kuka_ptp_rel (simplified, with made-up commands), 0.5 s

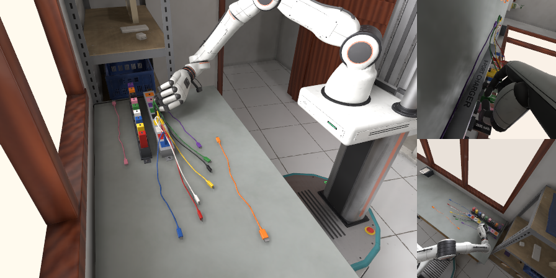R joints 45 62 81 -68 -86 -10, 727 -310 55, 93 -3 -37, 5 100 4, 1, tips 23 50 156, 26 81 157, 9 64 89, -14 61 79, -31 60 72. Torso joints 566. Base. Camera 825 720 651, -25 -76 -61, -95 31 0

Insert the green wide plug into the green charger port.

PTP_REL {A1 0.14, A2 0.21, A3 -0.25, A4 -0.08, A5 -0.11, A6 0.08}
GRIP(0.1)
